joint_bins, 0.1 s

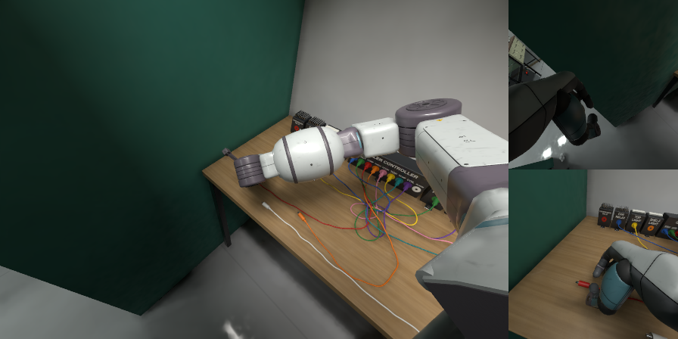R joints 90 53 -100 115 -155 89 -26, 685 -276 29, 40 14 -90, 32 -95 -1, 6, tips 24 40 133, 27 78 135, 9 54 92. L joints 113 87 -66 124 88 -87 51, 538 419 440, -14 -17 -98, -97 -20 17, 6, tips 24 -40 133, 26 -77 135, 9 -54 93. Torso joints 489. Base. Head -27 47. Camera 181 -36 654, 61 -31 -73, -45 -89 0

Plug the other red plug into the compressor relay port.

127 126 127 124 126 124 126 12 128 128 128 128 128 128 128 128 128 128 128 128 128 128 128 128 12 128 128 128 128 128 128 128 128 128 128 128 128 128 128 128
